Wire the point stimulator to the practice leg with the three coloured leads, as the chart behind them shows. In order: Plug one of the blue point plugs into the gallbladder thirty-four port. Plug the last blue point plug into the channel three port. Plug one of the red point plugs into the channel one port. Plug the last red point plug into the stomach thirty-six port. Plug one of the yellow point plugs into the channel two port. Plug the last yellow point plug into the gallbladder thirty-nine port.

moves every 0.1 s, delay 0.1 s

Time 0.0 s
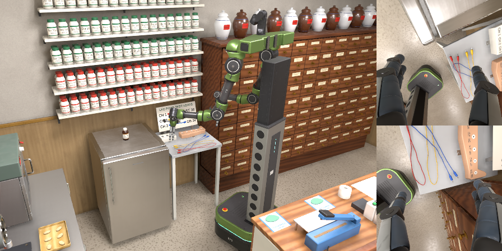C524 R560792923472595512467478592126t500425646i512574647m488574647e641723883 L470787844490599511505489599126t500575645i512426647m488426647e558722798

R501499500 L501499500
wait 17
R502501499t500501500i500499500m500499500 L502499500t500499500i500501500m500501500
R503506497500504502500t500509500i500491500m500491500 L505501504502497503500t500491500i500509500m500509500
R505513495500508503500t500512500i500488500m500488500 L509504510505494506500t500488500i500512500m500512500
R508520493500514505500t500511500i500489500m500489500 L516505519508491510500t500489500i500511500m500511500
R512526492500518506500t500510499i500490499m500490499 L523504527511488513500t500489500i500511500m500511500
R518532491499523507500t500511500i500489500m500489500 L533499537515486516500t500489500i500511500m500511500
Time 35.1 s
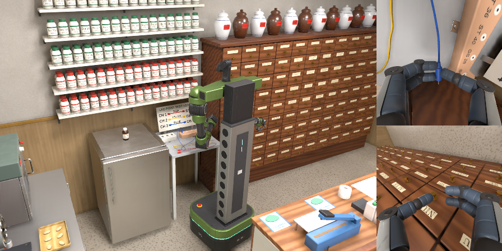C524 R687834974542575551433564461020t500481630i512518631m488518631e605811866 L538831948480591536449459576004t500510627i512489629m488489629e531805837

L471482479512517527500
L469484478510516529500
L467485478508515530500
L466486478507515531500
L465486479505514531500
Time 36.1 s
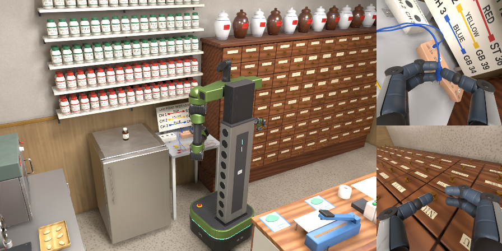C524 R687834974542575551433564461020t500481630i512518631m488518631e605811866 L508818933441545567533438571004t500510627i512490629m488489629e519811800

L451501493496507533500
L448503495494506533500
L444504496493506534500
L441506499492507534500
L438509505491508534500
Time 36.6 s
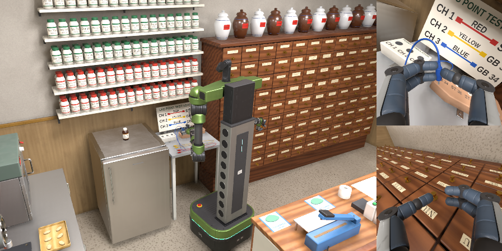C524 R687834974542575551433564461020t500481630i512518631m488518631e605811866 L486818931432518571564468570004t500510627i512490629m488489629e522810793

L442511513490509531500
L451513520491510527500
L464512522493510519500
L476510520495507511500
L485506514t500488492
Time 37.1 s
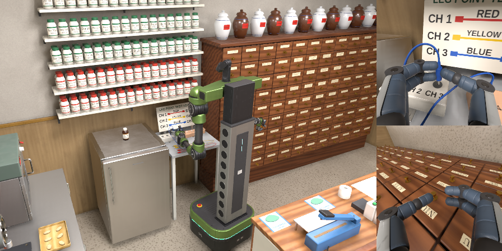C524 R687834974542575551433564461020t500481630i512518631m488518631e605811866 L465823938439500579579506561004t500510627i512490629m488489629e522811804

L493503507499501502500
hold
hold
hold
hold
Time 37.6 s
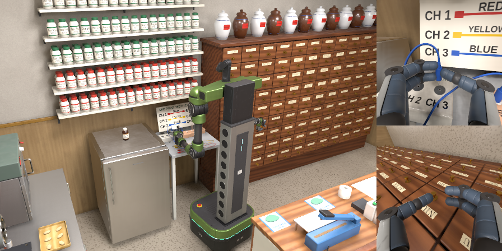C524 R687834974542575551433564461020t500481630i512518631m488518631e605811866 L462824941440500580580509560004t500510626i512490629m488489629e520811809

hold
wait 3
L501503500
L502507500
L502509500
L501508499
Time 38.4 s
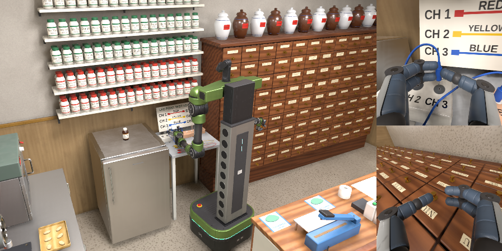C524 R687834974542575551433564461020t500481630i512518631m488518631e605811866 L463825941440500580580509560004t500510626i512490629m488489629e520811809

L500507499
L500507499
L500506499
L500507499
L501508499
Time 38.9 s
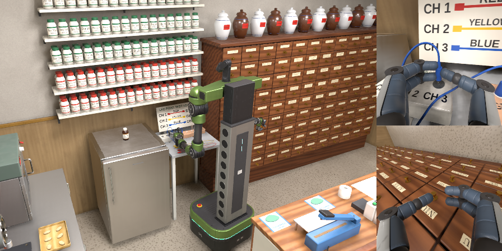C524 R687834974542575551433564461020t500481630i512518631m488518631e605811866 L463829941440500580580509560004t500510626i512490629m488489629e520811810

L501509498
L501511498500501499500
L501512498
L501513498
L501513498
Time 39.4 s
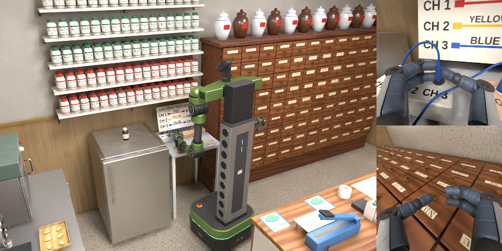C524 R687833974542575551433564461020t500481630i512518631m488518631e605811866 L463831941441499580580509559004t500510626i512489629m488489630e519811811

L500510499
L501509498
L501505498
L501501498
L501500498
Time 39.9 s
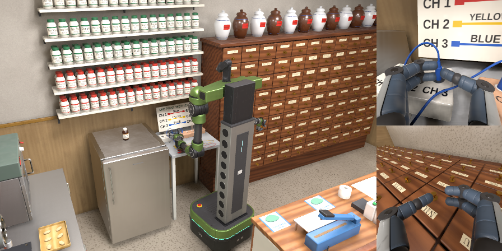C524 R687834974542575551433564461020t500481630i512518631m488518631e605811866 L463832941441499580580509559004t500510626i512489630m488489630e519811811

hold
L501500498
hold
hold
R502500491497503502500 Lt500489493i500511494m500511494
R504500482494506503500 Lt500493496i500507496m500507496
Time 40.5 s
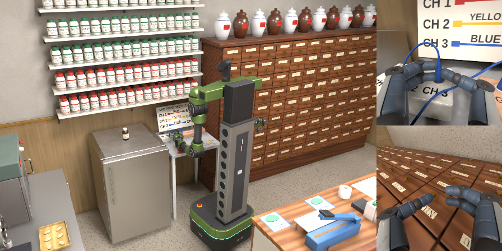C524 R687834974542575551433564461020t500481630i512518631m488518631e605811866 L463831941441500581580508559004t500510626i512489630m488489630e519811810

R504501469490509506500 Lt500502500i500499499m500499499
R501501460486511508500 L502499497t500508503i500493501m500494501
R491501452481511512500 L506498492t500509503i500492501m500493501
R480500448478510515500 L510495486t500509503i500493501m500493501
R467498448476506517500 L514487479500500499500t500504501i500497500m500496500
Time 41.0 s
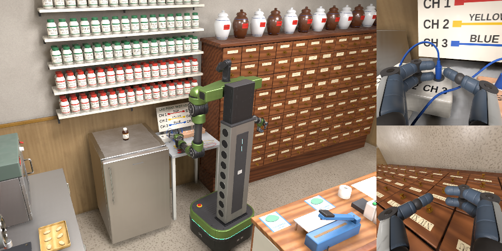C524 R686834959538587531422548461020t500481630i512518631m488518631e604811865 L464831940441500581580508559017t500517629i512483630m488484631e520811809

R456496452476503518500 L514477475500500498500t500501500m500499500
R447494458477498518500 L510465471501501495500
R442491464479494518500 L502455469501501492500m500501500
R438489471481490517500 L493448466500502488500
R436487475482487515500 L484445464499501485500
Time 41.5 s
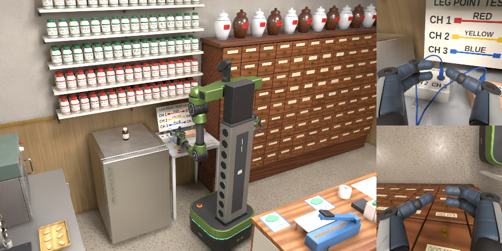C524 R666833940515599500414513450020t500481630i512518631m488518631e603810861 L468819929442504581581503558021t500520630i512482630m488482631e526810798

R435486478483484514500 L476447462498501481500
R434485480485481512500 L470451461497501478500
R433485482486479511500 L465456459496502475500
R432485484487477509500 L461462457495503474500
R432486485488475508500 L458471453493504473500
